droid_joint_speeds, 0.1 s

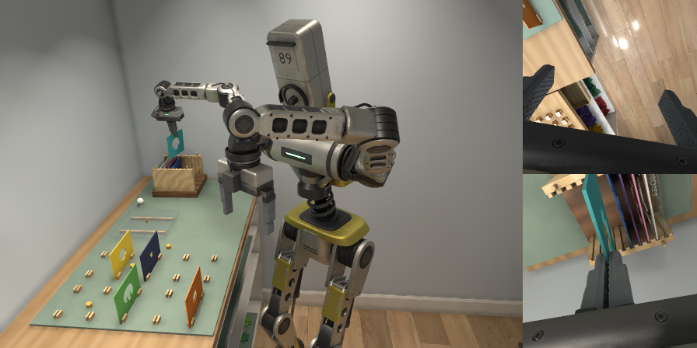R joints 57 121 -69 58 -83 92 -89, 36 -763 286, -17 -9 -98, 50 -87 -1, 2. L joints 134 26 -121 66 -51 99 -147, 500 197 431, 0 0 -100, 0 100 0, 110. Torso joints 442. Base. Camera 994 746 860, -64 -65 -41, -70 71 -4

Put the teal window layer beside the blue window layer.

[0.17, -0.09, -0.32, -0.26, 0.01, -0.23, -0.57, 1.00, -0.01, -0.01, 0.00, -0.02, 0.00, 0.00, -0.01, 0.00, 0.000, 0.000, 0.000, 0.00]
